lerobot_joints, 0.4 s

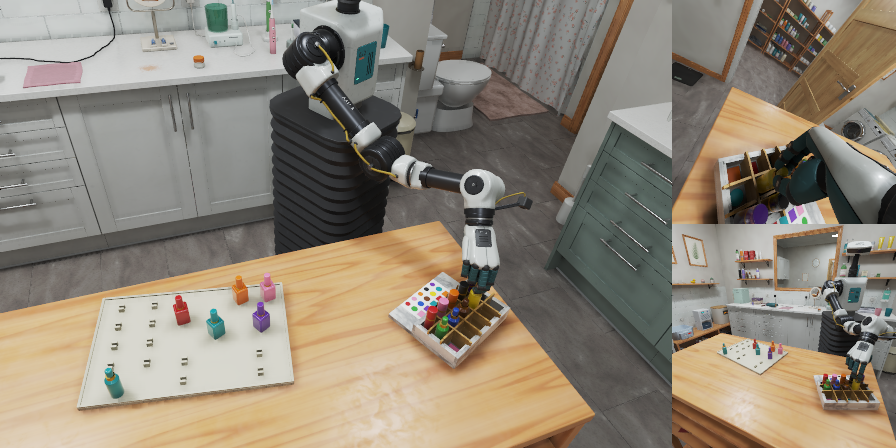R joints 49 -4 57 -35 -77 51, 670 -276 115, 8 -5 -100, 65 -75 9, 6, tips 15 36 124, 22 57 126, 4 57 125, -10 40 66, -22 39 59. Torso joints 386. Base. Camera 909 -1093 923, -49 59 -64, 74 67 6
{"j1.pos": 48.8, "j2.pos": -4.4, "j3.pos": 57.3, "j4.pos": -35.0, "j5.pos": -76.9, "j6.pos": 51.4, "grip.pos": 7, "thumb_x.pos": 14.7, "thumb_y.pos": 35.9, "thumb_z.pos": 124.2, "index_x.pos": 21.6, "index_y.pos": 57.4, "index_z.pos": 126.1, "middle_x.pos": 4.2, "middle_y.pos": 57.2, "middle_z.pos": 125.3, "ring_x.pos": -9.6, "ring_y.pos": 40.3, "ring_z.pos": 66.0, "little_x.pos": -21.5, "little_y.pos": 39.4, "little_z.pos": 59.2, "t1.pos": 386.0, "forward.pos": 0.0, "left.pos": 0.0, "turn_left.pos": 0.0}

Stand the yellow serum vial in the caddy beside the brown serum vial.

{"j1.pos": 47.5, "j2.pos": -4.2, "j3.pos": 55.3, "j4.pos": -35.5, "j5.pos": -74.1, "j6.pos": 53.3, "grip.pos": 0, "thumb_x.pos": 14.3, "thumb_y.pos": 40.1, "thumb_z.pos": 122.9, "index_x.pos": 20.8, "index_y.pos": 57.4, "index_z.pos": 125.8, "middle_x.pos": 4.5, "middle_y.pos": 52.9, "middle_z.pos": 123.1, "ring_x.pos": -9.7, "ring_y.pos": 40.4, "ring_z.pos": 65.4, "little_x.pos": -21.4, "little_y.pos": 39.4, "little_z.pos": 59.2, "t1.pos": 386.0, "forward.pos": 0.0, "left.pos": 0.0, "turn_left.pos": 0.0}
